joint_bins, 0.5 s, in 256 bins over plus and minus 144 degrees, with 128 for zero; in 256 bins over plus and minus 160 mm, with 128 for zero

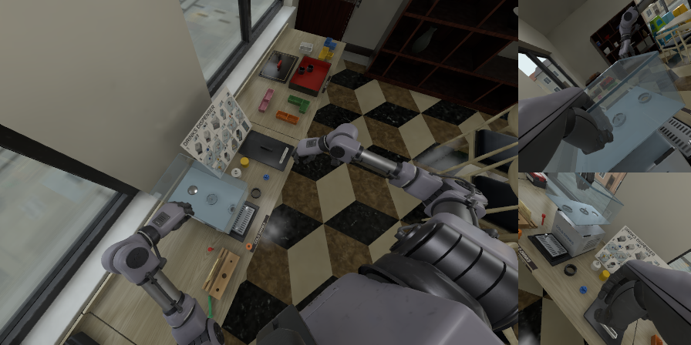R joints -18 58 118 70 -53 -27, 390 -389 248, 0 0 -100, 71 70 0, 16, tips 15 31 125, 22 62 125, 5 62 125, -11 40 66, -27 37 59. L joints 3 1 123 50 -92 -48, 439 116 299, 14 -29 -95, -38 87 -32, 0, tips 15 -39 124, 21 -51 125, 5 -50 124, -11 -49 122, -29 -53 109. Torso joints 613. Base. Camera 208 -33 942, 32 -22 -92, -57 -82 0

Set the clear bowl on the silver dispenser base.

128 128 128 128 128 128 43 128 128 128 128 128 128 128 128 128 128 128 128 128 128 128 127 128 127 128 129 127 0 128 128 128 128 128 128 128 128 128 128 128 128 128 128 128 128 128 128 128
